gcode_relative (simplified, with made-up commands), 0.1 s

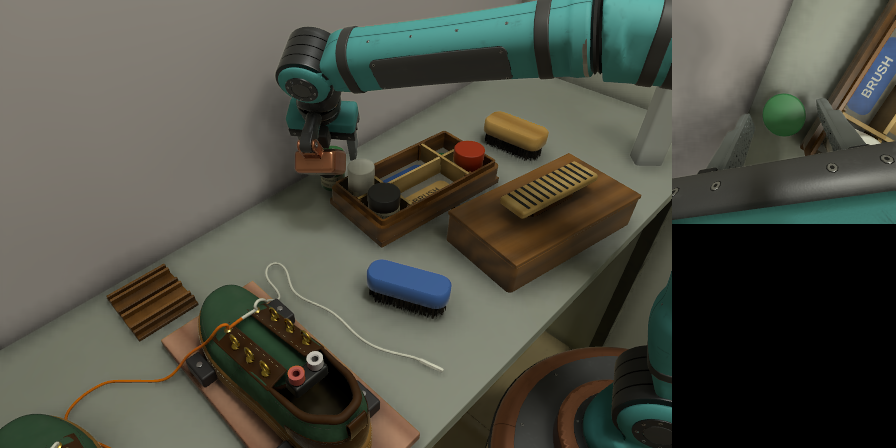R 688 108 79, 19 -34 -92, -87 -49 0, 70. Camera 128 693 629, 51 -54 -67, -75 -66 -4

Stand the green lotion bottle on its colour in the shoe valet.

G91 G1 X0.7 Y-0.3 Z-1.6
